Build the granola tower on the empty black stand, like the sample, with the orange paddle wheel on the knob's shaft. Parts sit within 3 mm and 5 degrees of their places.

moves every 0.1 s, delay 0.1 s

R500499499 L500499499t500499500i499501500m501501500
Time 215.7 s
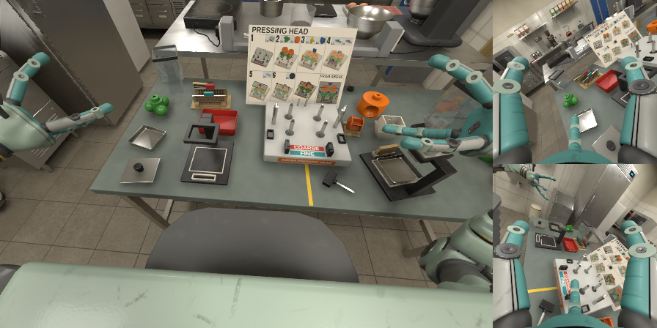C555 R574560314411507545545503589142t500418647i571541647m429541647e614619260 L411567334546507589589497454142t500582647i571459647m429459647e368597223 E503555

L499503501497499496500t500491500i492505500m508505500
L496509506492496489500t500488500i490506500m510506500
L493517510487494482500t500489500i490505500m510505500
L490523514482492477500t500492500i490505500m509505500
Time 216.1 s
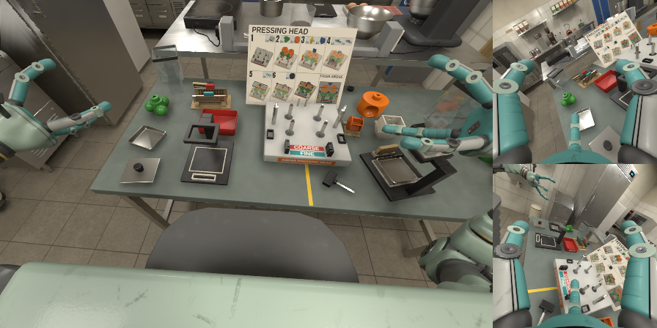C555 R574560314411507545545503589142t500418647i571541647m429541647e613619261 L411569336545508589589490456128t500572647i563464647m437464647e368597223 E503555

L488527517478490474500t500494500i490505500m510505500
L487531520473488472500t500495500i490506500m510506500
L487533522470486470500t500495500i491506500m509506500
L486535523467484470500t500493500i490506500m510506500
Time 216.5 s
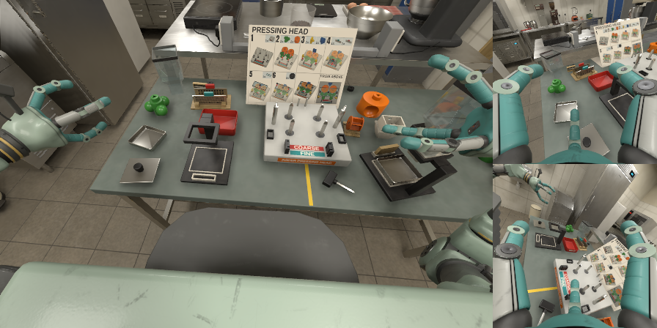C555 R574560314411507545545503589142t500418647i571541647m429541647e614619260 L407578341539518590586457472106t500564647i551470647m449470647e368599227 E503555

L487535524465481471500t500492500i490506500m510506500
L489534524464479472500t500492500i490506500m510506500
L492533523464477473500t500492500i490506500m510506500
L494532522465475475500t500492500i490506500m510506500
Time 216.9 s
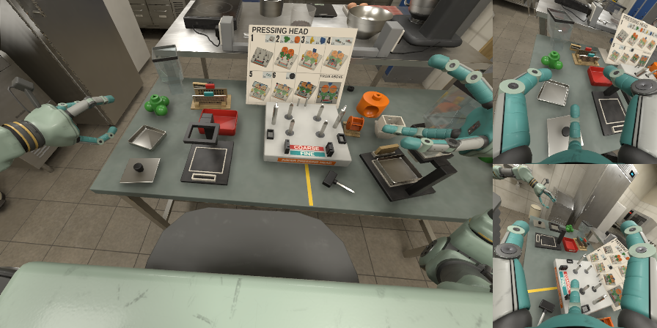C555 R574560314411507545545503589142t500418647i571541647m429541647e614619260 L403590349531541586568428509083t500555647i540477647m460477647e366595236 E503555

L495532521466472477500t500491500i489506500m511506500
L495531520466470479500t500489500i489506500m511506500e495473549
L495530518467468480500t500488500i489506500m511506500e502483552
L495530517468466481500t500488500i489506500m511506500e510494554
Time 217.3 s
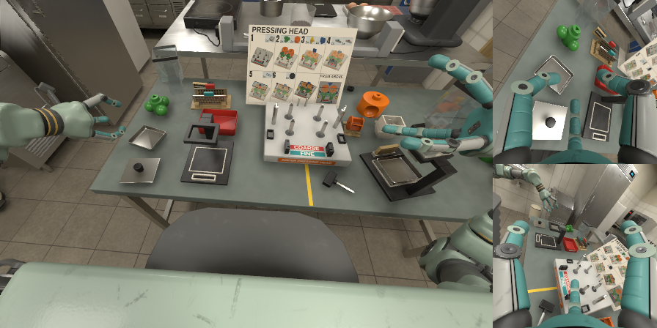C555 R574560314411507545545503589142t500418647i571541647m429541647e614619260 L401601356521564574540426554056t500544647i528484647m472484647e362586249 E503555

L496530515469465482500t500487500i490506500m510506500e516502555
L498529514470464483500t500487500i495503500m505503500
L499528512471464485500t500487499i496502499m504502499
L501528511471463487500t500498499i497502499m503502499e522500551
